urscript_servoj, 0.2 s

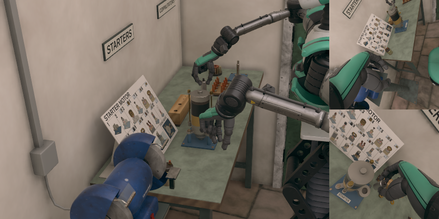R joints 102 75 -112 119 61 -50 46, 470 -264 250, 0 1 -100, 99 16 0, 16, tips 15 30 124, 24 61 125, 6 62 125, -10 43 56, -22 41 51. L joints 101 120 -89 130 116 -72 -41, 273 370 344, 0 -1 -100, -64 77 -1, 24, tips 15 -27 124, 23 -67 125, 6 -66 125, -10 -41 66, -21 -39 60. Torso joints 392. Base. Camera 74 1404 956, 29 -85 -44, -95 -30 -5
servoj([1.7852, 1.3166, -1.9475, 2.0819, 1.0711, -0.8790, 0.8074]) # right
rq_move(211) # right
set_thumb([0.015, 0.030, 0.124]) # right
set_index([0.024, 0.061, 0.125]) # right
set_middle([0.006, 0.062, 0.125]) # right
set_ring([-0.010, 0.043, 0.056]) # right
set_little([-0.022, 0.041, 0.051]) # right
servoj([1.7693, 2.0985, -1.5605, 2.2714, 2.0316, -1.2581, -0.7231]) # left
rq_move(190) # left
set_thumb([0.015, -0.027, 0.124]) # left
set_index([0.023, -0.067, 0.125]) # left
set_middle([0.006, -0.066, 0.125]) # left
set_ring([-0.010, -0.041, 0.066]) # left
set_little([-0.021, -0.039, 0.060]) # left
set_torso([0.392])
set_base([0.000, 0.000, 0.0000])

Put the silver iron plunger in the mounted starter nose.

servoj([1.6745, 1.2782, -1.9985, 2.0380, 0.9121, -0.7685, 0.9143]) # right
rq_move(251) # right
set_thumb([0.015, 0.043, 0.121]) # right
set_index([0.023, 0.056, 0.123]) # right
set_middle([0.006, 0.057, 0.122]) # right
set_ring([-0.010, 0.042, 0.057]) # right
set_little([-0.021, 0.041, 0.051]) # right
set_middle([0.006, -0.067, 0.125]) # left
set_base([0.000, 0.000, -0.0001])
